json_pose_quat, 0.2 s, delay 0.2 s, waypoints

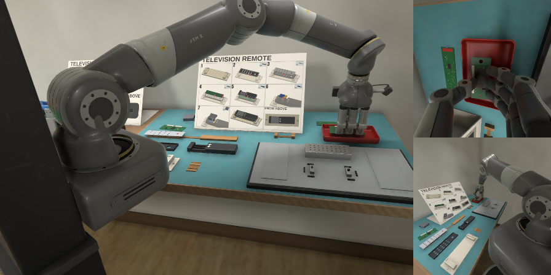R 811 -247 42, 23 11 -97, -88 -40 -26, 16, tips 0 -22 176, 30 18 178, 0 17 178, -30 19 178. Base. Camera -167 -505 463, 66 62 -42, 66 -75 -8
{"arm": {"position": [0.811, -0.247, 0.042], "rotation": [0.110, -0.835, 0.536, -0.068], "gripper": 0.016, "thumb": [0.000, -0.022, 0.176], "index": [0.030, 0.018, 0.178], "middle": [0.000, 0.017, 0.178], "ring": [-0.030, 0.019, 0.178]}, "base": [0.000, 0.000, 0.000]}

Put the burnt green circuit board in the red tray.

{"arm": {"position": [0.811, -0.247, 0.036], "rotation": [0.108, -0.835, 0.536, -0.068], "gripper": 0.001, "thumb": [0.000, -0.017, 0.174], "index": [0.030, 0.017, 0.177], "middle": [0.000, 0.017, 0.177], "ring": [-0.030, 0.018, 0.177]}, "base": [0.000, 0.000, -0.001]}
